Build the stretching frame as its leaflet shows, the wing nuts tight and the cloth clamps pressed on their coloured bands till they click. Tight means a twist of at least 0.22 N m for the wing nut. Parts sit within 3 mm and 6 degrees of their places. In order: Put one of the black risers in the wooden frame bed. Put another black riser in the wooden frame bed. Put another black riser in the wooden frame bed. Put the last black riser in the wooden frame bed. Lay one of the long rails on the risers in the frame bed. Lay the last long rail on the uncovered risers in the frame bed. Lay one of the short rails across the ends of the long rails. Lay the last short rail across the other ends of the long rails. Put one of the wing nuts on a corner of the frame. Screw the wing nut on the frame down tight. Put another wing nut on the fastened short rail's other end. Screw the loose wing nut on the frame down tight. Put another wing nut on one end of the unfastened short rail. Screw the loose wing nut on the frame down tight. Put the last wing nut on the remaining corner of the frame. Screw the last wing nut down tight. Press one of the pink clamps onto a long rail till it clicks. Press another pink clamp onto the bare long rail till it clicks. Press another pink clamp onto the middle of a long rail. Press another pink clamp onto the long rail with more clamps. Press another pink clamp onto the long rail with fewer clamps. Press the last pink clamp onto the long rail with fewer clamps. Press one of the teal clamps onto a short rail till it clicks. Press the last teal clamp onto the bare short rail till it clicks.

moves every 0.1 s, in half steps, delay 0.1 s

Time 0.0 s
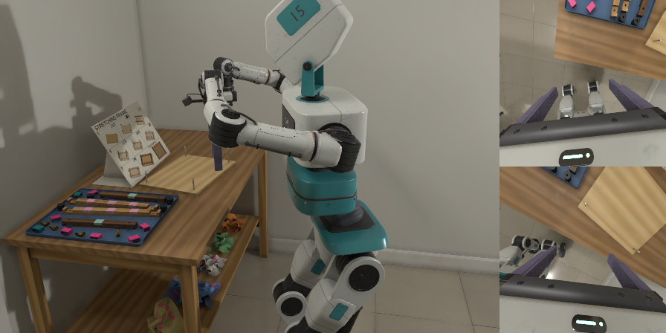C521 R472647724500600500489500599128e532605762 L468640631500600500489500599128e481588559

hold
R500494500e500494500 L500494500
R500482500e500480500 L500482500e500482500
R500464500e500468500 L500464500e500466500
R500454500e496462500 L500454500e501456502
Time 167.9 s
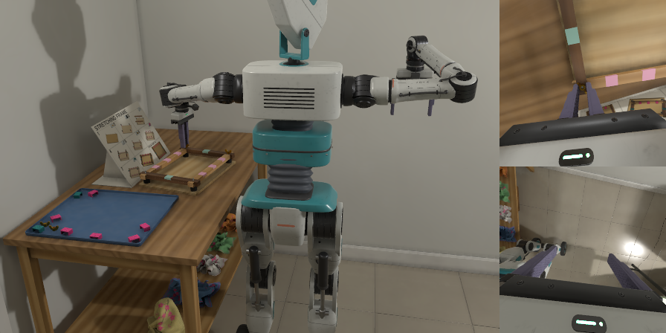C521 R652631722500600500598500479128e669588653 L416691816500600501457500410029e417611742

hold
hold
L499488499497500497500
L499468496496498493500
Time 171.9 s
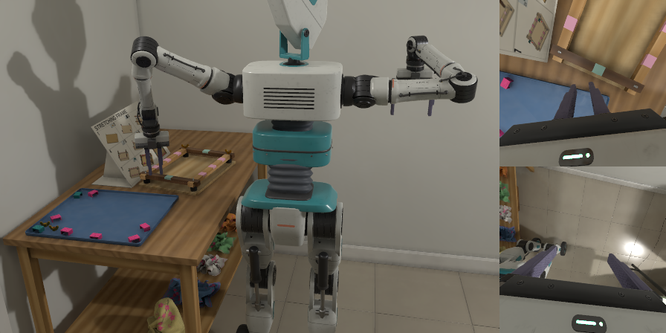C521 R652631722500600500598500479128e669589653 L397685717497599513598500521031e411556668

L455510476500466500500
L452510479500466500500
L448510481499464501500
L445510483499464501500
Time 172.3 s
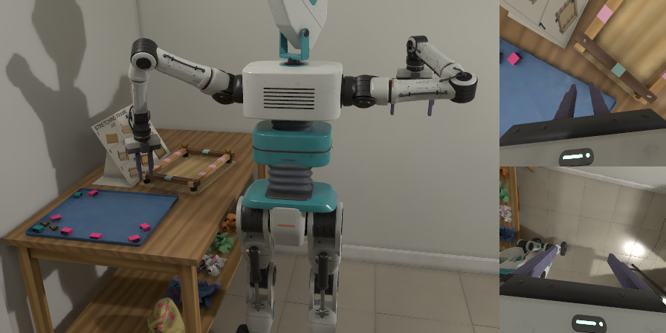C521 R652631722500600500598500479128e669589653 L386688712494599512589500546031e410559667

L442510486500466500500
L438510490500466500500
L432510493500466500500
L428510497500466500500
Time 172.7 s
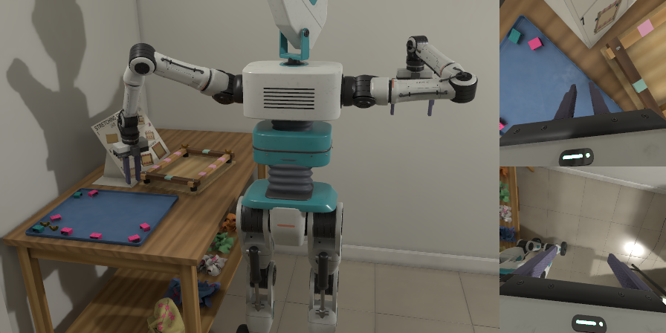C521 R652631722500600500598500479128e669589653 L373690709492599509574500568031e407564668

L425510500500466500500
L422512503499464501500
L416510508499464501500
L412510512500466500500
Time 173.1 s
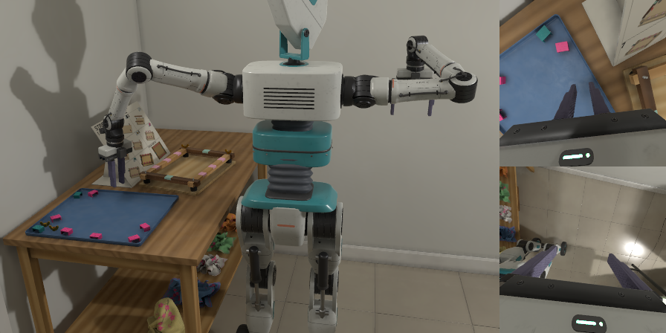C521 R652631722500600500598500479128e669589653 L357692709490599507553500585031e403572673

L409510515501468501500
L409510518500468503500
L420508515499472501500
L438506513499480501500
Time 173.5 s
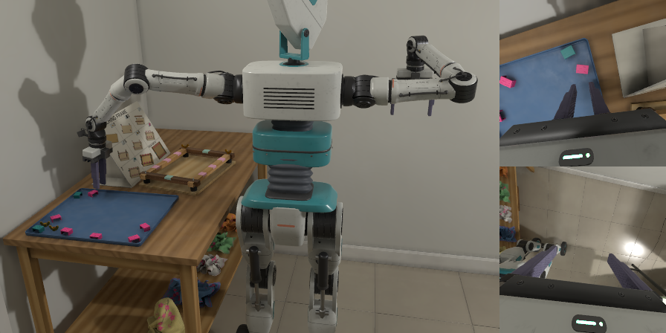C521 R652631722500600500598500479128e669589653 L337694713489599504530499595031e398585683

L459502509500488503500
L482500504500494503500
hold
hold
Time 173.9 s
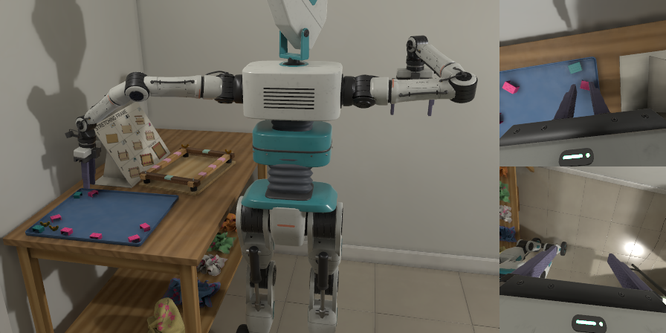C521 R652631722500600500598500479128e669589653 L330695715489599503523499597031e397589687

hold
B496500501
B486500504
B473500508
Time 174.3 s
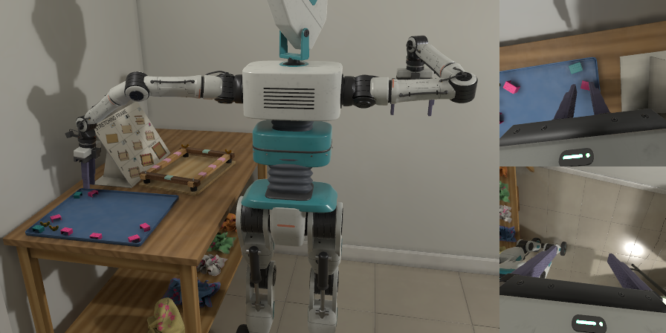C521 R652631721500600500598500480128e668589651 L330695713488599503522500597031e397588684

B459500512
B449499515
B442499516
B440499517
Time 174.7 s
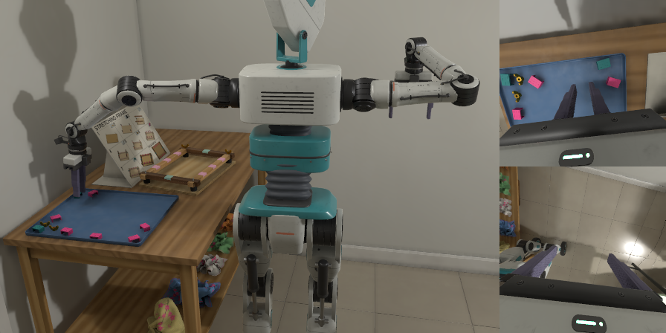C521 R646631707500600500599500483128e665589637 L325695687488599502519500598031e392588658

B442499516
B448499515
B458499512
B470500509
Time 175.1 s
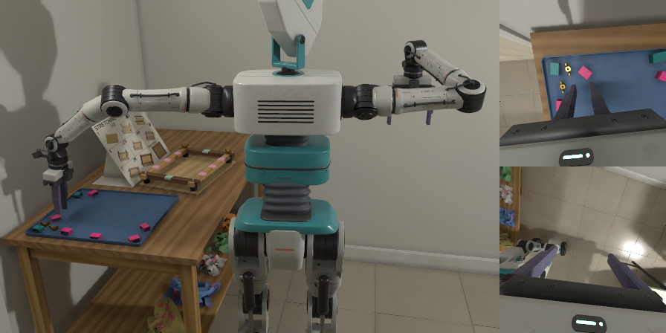C521 R640631688500600500599500488128e662589620 L320695653488599502514499599031e389588629

B484500505
hold
hold
hold
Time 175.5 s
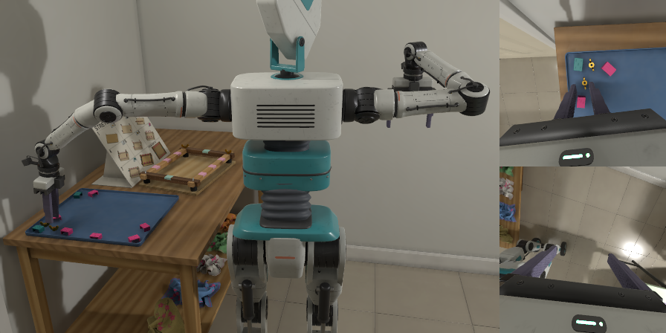C521 R638631684500600500599500489128e662589617 L319695644488599502513499599031e388588624

hold
hold
hold
hold
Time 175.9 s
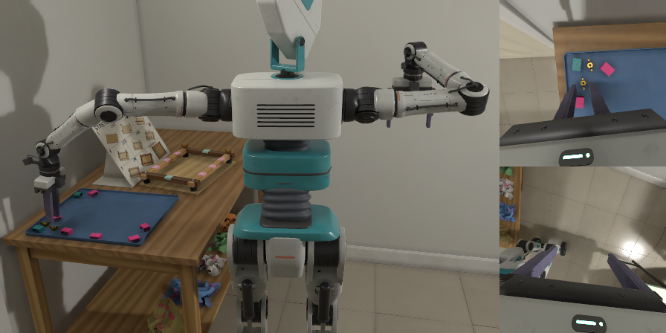C521 R638631684500600500599500489128e662589617 L319695645488599502513500599031e388588624

hold
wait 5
L501500502
hold
hold
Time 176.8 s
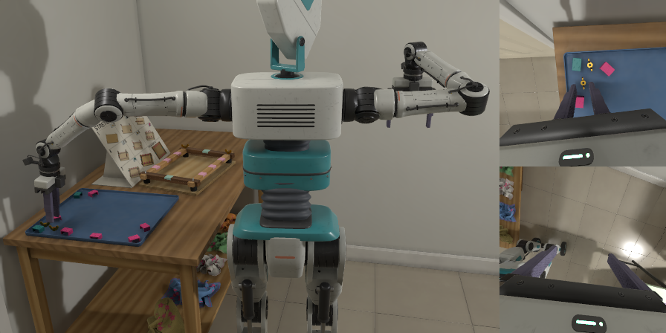C521 R638631684500600500599500489128e662589617 L319695645488599502513500599031e388588624

hold
L497514502
L494530505500502500500
L495538507
L497536502500502500500
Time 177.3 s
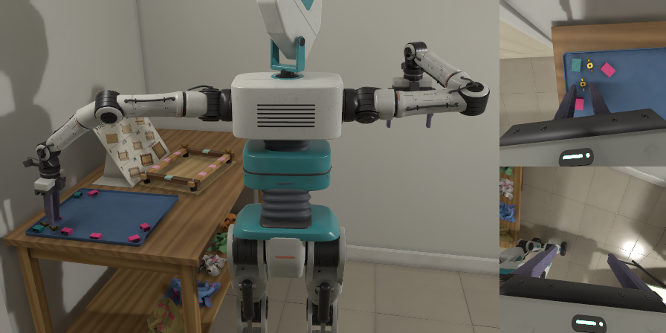C521 R638631684500600500599500489128e662589617 L318699645488599502514499599031e388593627

L497528500e503536495
Re500500500 L498522501e506540478
L500516497e505526483
Le502510493
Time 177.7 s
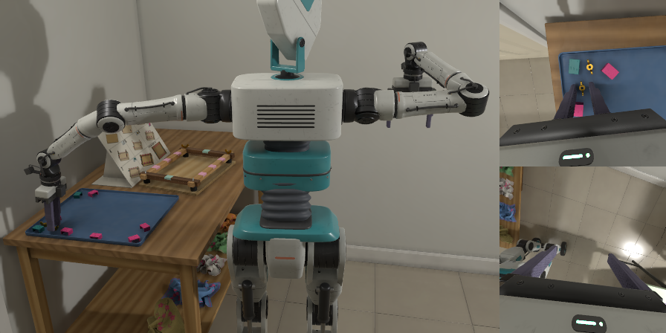C521 R638631684500600500599500489128e662589617 L318705646488599503514499599031e388600625

hold
hold
L500500500500500500469
hold
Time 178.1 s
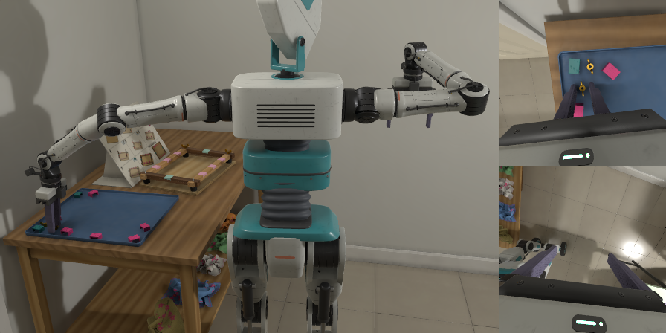C521 R638631684500600500599500489128e662589617 L318705645488599502514499599031e388600625

hold
hold
L500496500
L500480500
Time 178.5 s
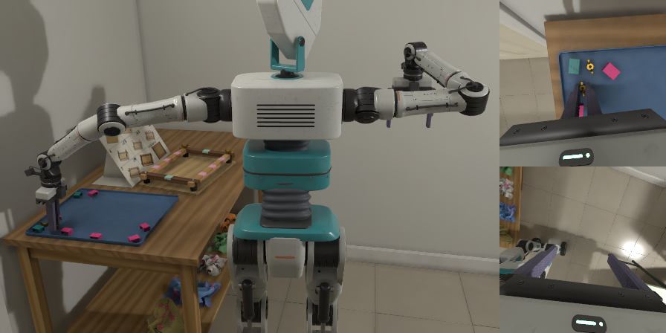C521 R638631684500600500599500489128e662589617 L318705645488599502514499599014e388600625

L504462499
L517448509500506500500
L536444523500516500500
L556458535500524500500
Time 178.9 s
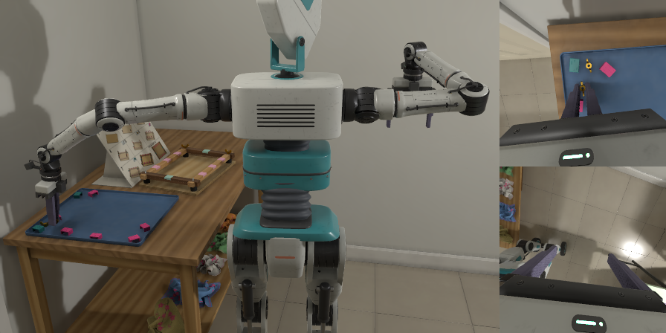C521 R638631684500600500599500489128e662589617 L321697647488599502518500598014e389590619

L570478547500530500500
L579490552502534499500
L581492551500534497500
L579492549500534497500
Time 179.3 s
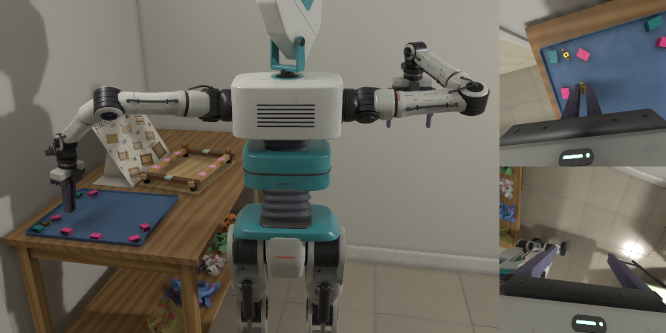C521 R638631684500600500599500489128e662589617 L336692657488599505540500592014e392582613

L579492549500534500500
L579490549500534500500
L579490549500534497500
L579492549500534497500
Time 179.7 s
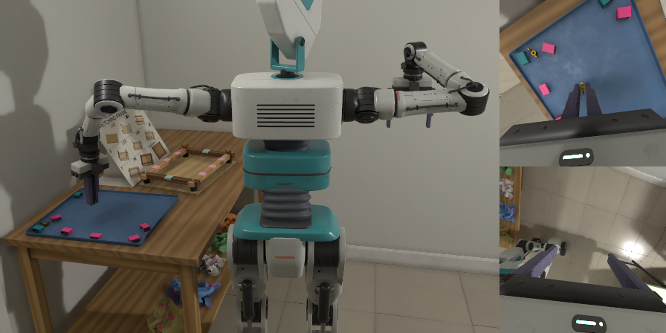C521 R638631684500600500599500489128e662589617 L353689668489599508562501578014e393577612

L578492548500532500500
L579490549500532500500
L579490549500534497500
L578492551499534498500e493508513
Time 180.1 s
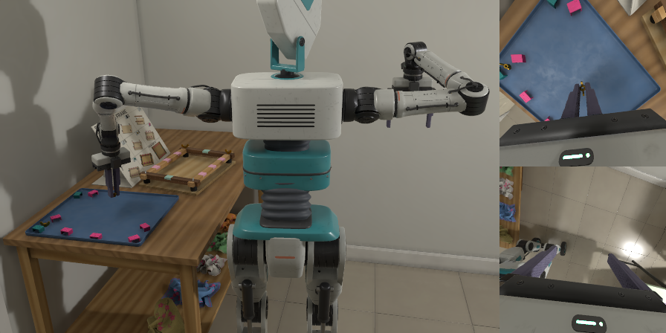C521 R638631684500600500599500489128e662589617 L371687678492599510580500561014e393575614

L578492551500534500500
L579490549500534500500
L579490549502534499500
L579490549502534499500
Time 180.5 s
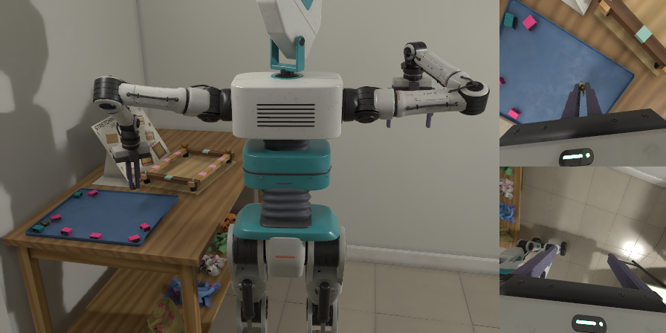C521 R638631684500600500599500489128e662588617 L388685689495599511593501538014e391578619

L578490548499532498500
L578490551499532498500
L578492551500534500500
L579492549502534499500
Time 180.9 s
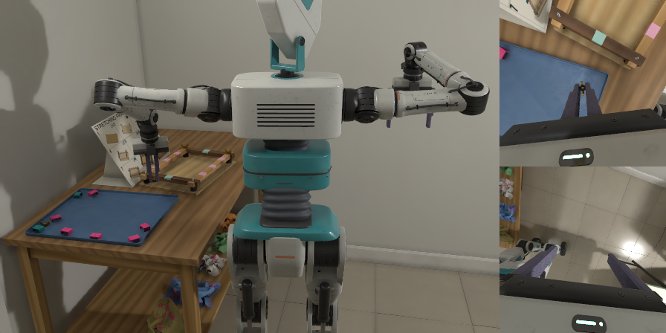C521 R638631684500600500599500489128e662588617 L405683700498599512599500514014e388583629

L579490549502534499500
L578490551500534500500
L578490551500534500500
L575490548500532500500
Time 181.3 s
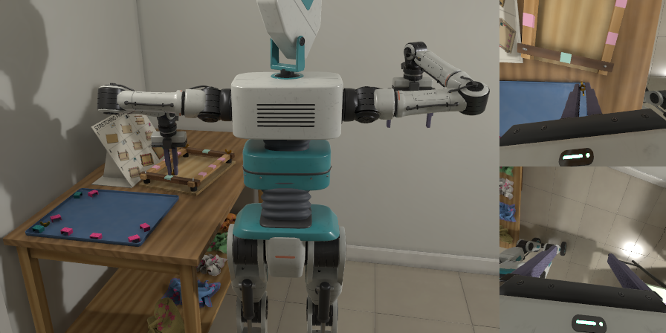C521 R638631684500600500599500489128e662588617 L422681711501599512599500488014e387590642

L569492543500528500500
L554494534502522499500
L540496525502516499500
L520498512500510500500
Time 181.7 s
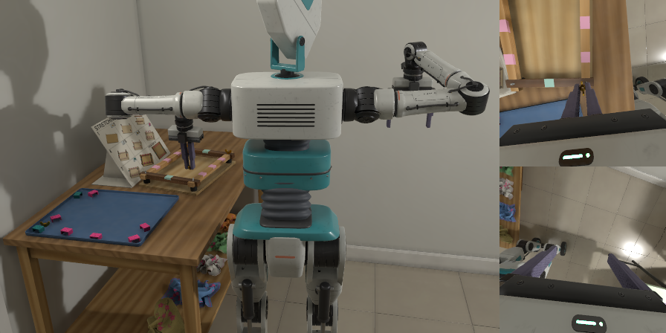C521 R638631684500600500599500489128e662588617 L436679719504599512595500469014e389597654

L507498505
hold
hold
hold
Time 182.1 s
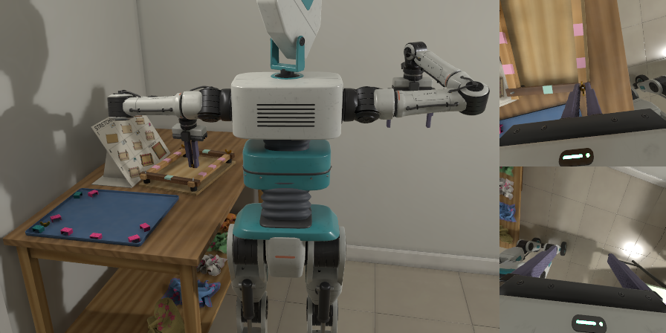C521 R638631684500600500599500489128e662588617 L437679721504599512594500466014e389598655

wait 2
L494518489
L491536482
L492544483
L495544491
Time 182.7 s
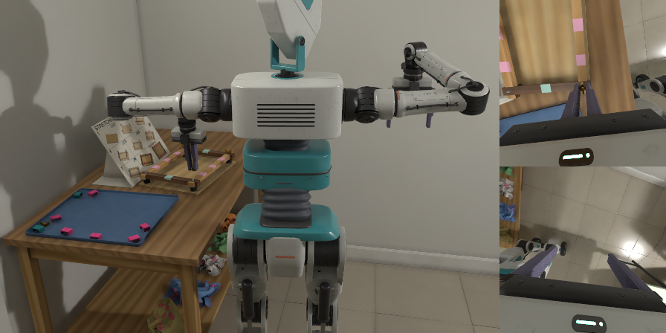C521 R638631684500600500599500489128e662588617 L436684718504599512594500466014e389597653

L499536498
L500526500500502500500
L500514500500514500500
L499504498500528500500
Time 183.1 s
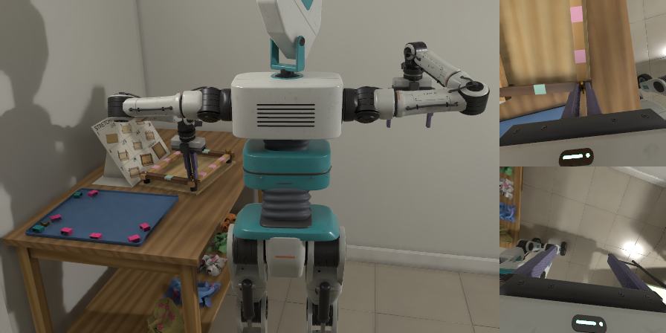C521 R638631684500600500599500489128e662588617 L436691718504599512593500464014e389599654

L499502498500534500500
L499502498498536501500
L499502498498536501500
L499502498500536500500
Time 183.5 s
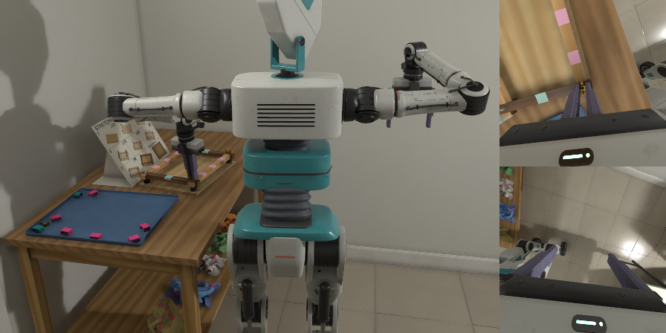C521 R638631684500600500599500489128e662588617 L436691718507599510581500442014e389599654

L499502498500536500500
L499502498498536501500
L499502498498536501500
L499502498501536502500
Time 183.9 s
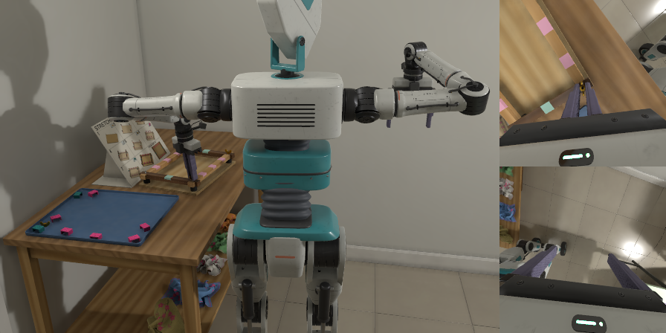C521 R638631684500600500599500489128e662588617 L436691718509599508563500423014e389599654

L499502498501536502500
L499502498498536501500
L499502498498536501500
L499502498500536500500
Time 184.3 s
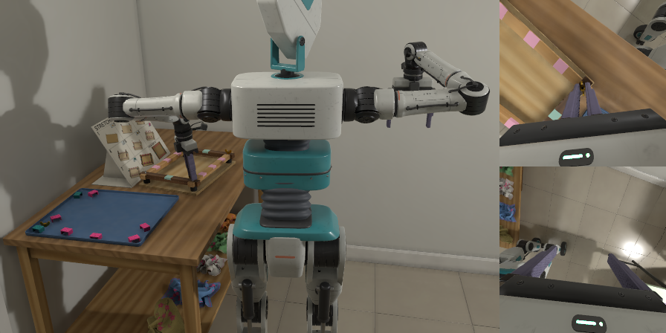C521 R638631684500600500599500489128e662588617 L436691718511599505541501409014e389599655

L499502498500536500500
L499502498498536501500
L499502498498536501500
L499502498501536502500
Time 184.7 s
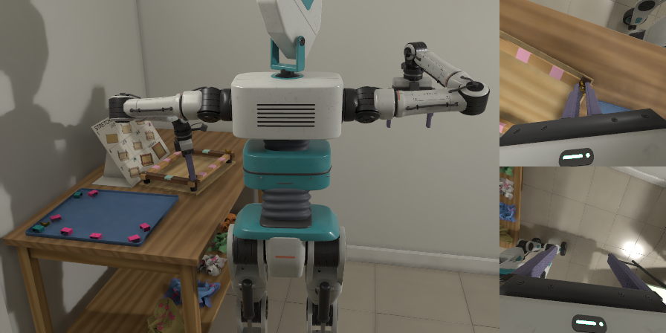C521 R638631684500600500599500489128e662588617 L436691718512599502515500401014e390600656

L499502498501536502500
L499502498498536501500
L499502498498536501500
L499502498500536500500
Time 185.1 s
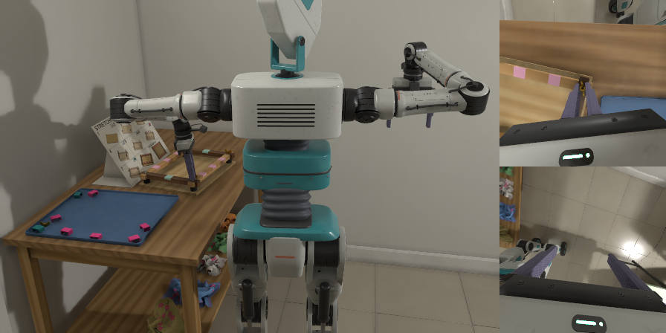C521 R638631684500600500599500489128e662588617 L436691718512599499489501401014e390601658

L499502498500536500500e502500509
L499502498498534501500
L499502498498520501500
L499502498500508500500
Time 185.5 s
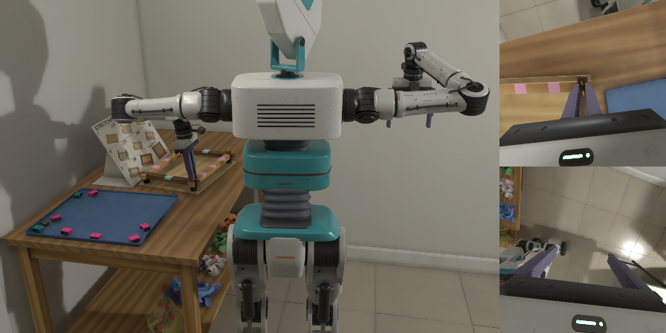C521 R638631684500600500599500489128e662589617 L436691718511599496465500406014e391601659

hold
hold
L499502498500500500523
hold
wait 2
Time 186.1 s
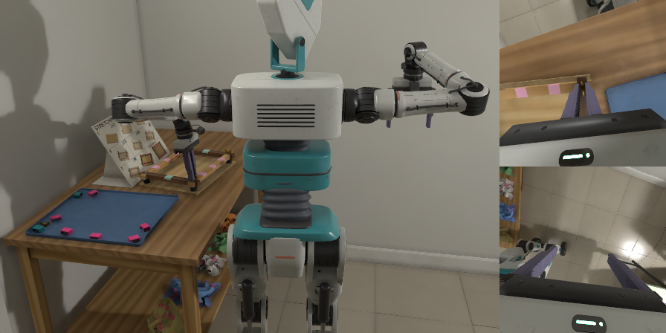C521 R638631684500600500599500489128e662589617 L436691718511599496463501407014e391601659

hold
hold
L500500500500500503500
L500500500502500506500
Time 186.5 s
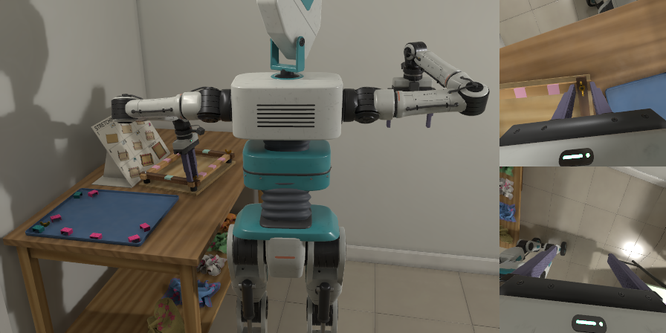C521 R638631684500600500599500489128e662589617 L436692717511599496463500407037e391602659

L504500499506498511500
L517498489505492513500
L531498478504484512500
L527500469502480509500
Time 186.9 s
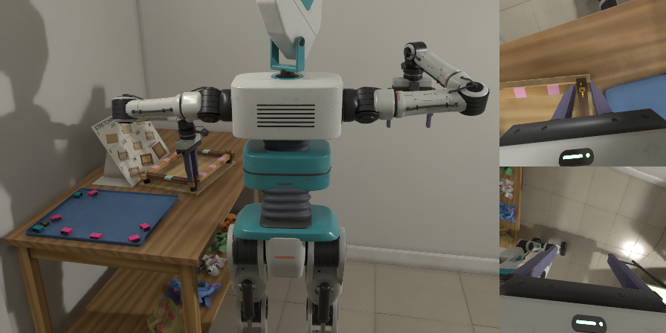C521 R638631684500600500599500489128e662589617 L438691716503600500467501406037e391602660

L512502463501480504500
L498502461500480503500
L487500464498480501500
L474500477499480498500
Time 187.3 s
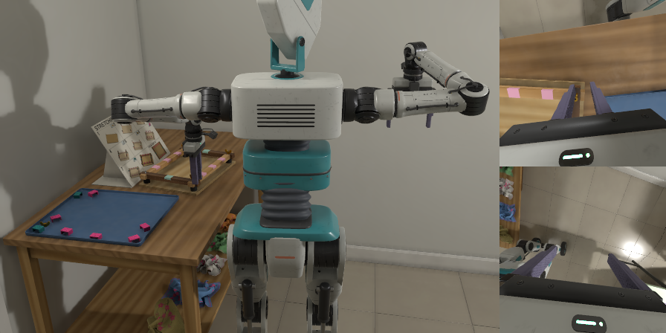C521 R638631684500600500599500489128e662589617 L440691708499600501482501402037e390600656

L467500493499480498500
L461500502500480500500
L459500506498480501500
L471500518500480500500
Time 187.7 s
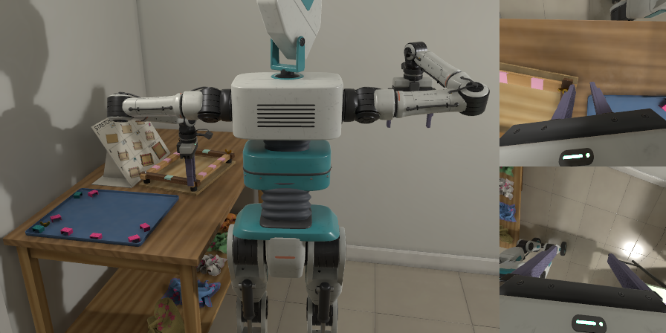C521 R638631684500600500599500489128e662589617 L433691707500600501497501400037e389597652

L486500531500480500500
L500500538500480500500
L508500539501480502500
L523498533501480502500
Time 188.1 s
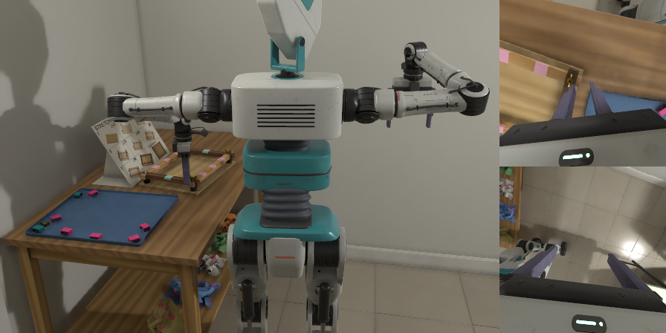C521 R638631684500600500599500489128e662589617 L431692713500600500512500401036e390600656

L539498520502482499500
L548500513502482499500
L549500507502480499500e513510533
L541500494500480500500
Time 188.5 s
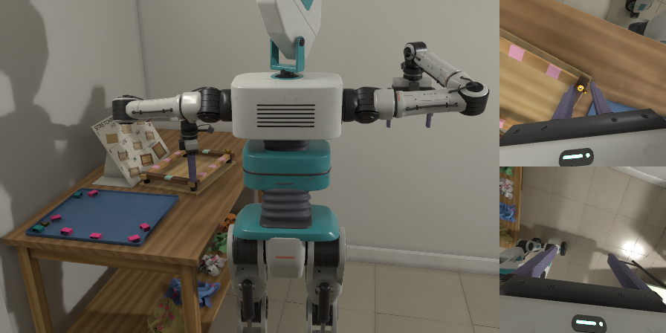C521 R638631684500600500599500489128e662589617 L439691717500600500527500404037e392603663

L531500478500482500500
L521500466500482500500
L510500461500480500500
L491502466499480498500
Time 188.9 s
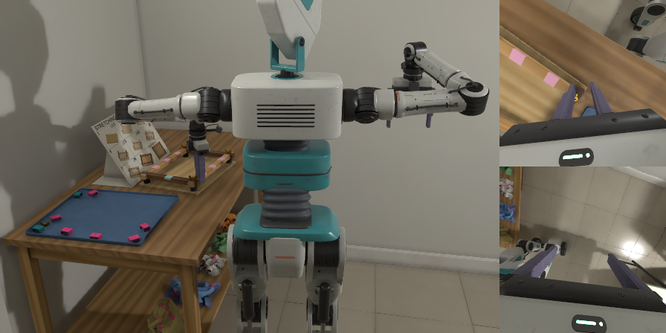C521 R638631684500600500599500489128e662589617 L445691712499600501541501409037e392603662

L475502474499480498500
L467500480500480500500
L464500483498480501500
L467500500500480500500
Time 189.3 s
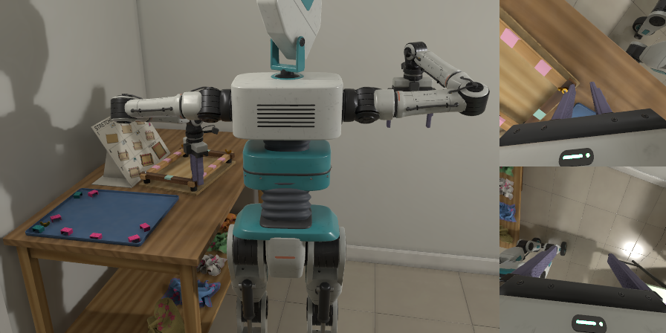C521 R638631684500600500599500489128e662589617 L440691707499600501554501416037e389599655

L471500518500480500500
L476500531500480500500
L486500537500480500500
L504500540500480500500
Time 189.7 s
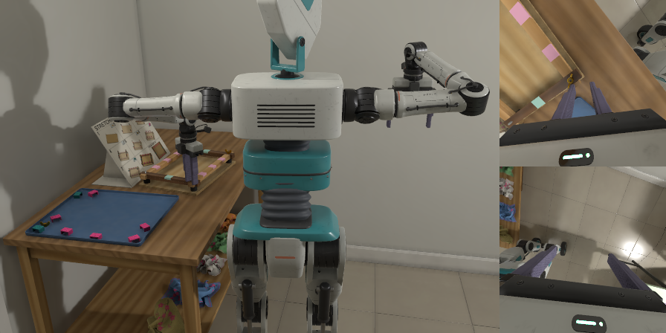C521 R638631684500600500599500489128e662589617 L434691711500600500566500425036e390600656

L522500538500482500500
L531498537501482502500
L536498533503480500500
L538500516500480500500
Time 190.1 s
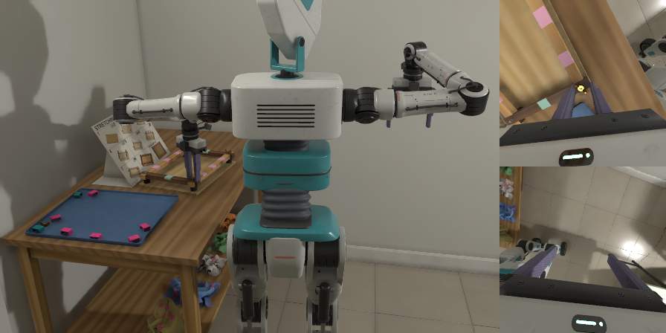C521 R638631684500600500599500489128e662589617 L439691719500600500576500435037e393604664

L538500500500482500500
L534500486500482500500
L529500475502480499500
L514500466500480497500
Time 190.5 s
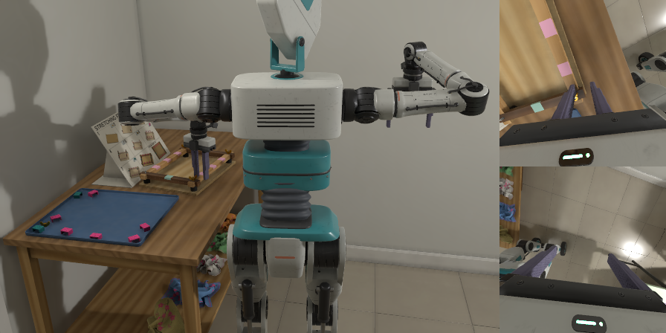C521 R638631684500600500599500489128e662589617 L446691718499600501585501447037e394606667

L493500465500480500500
L484502464498480501500
L480502465497480500500
L472500481499480498500
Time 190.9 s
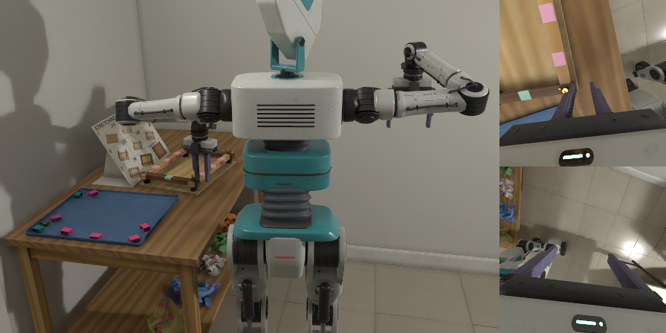C521 R638631684500600500599500489128e662589617 L445692711499600500592501461037e391603661

L466500496500482500500
L463500511500480500500
L467500523500480500500
L479500534500480503500
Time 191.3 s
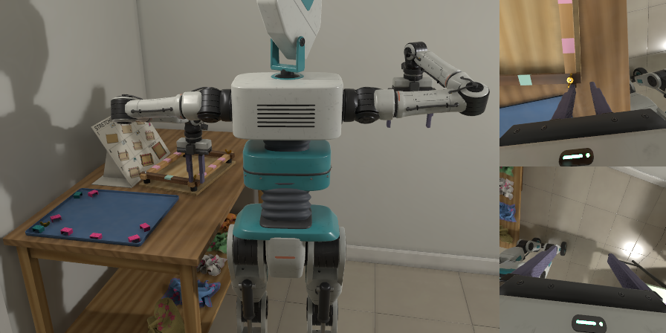C521 R638631684500600500599500489128e662589617 L439691711500600500597500475037e390601657

L497500545501480502500
L505498549500480500500
L510498548500480500500
L522500534501480502500
